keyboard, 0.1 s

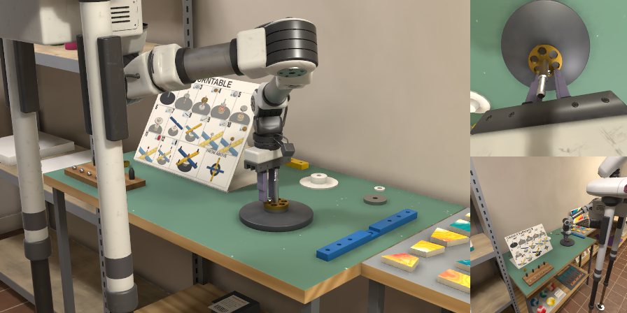R 69 550 1504, 0 100 1, -73 1 -68, 22. Base. Camera 603, 0 29 96, 100 2 0

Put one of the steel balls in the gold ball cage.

> a4 r3 w4
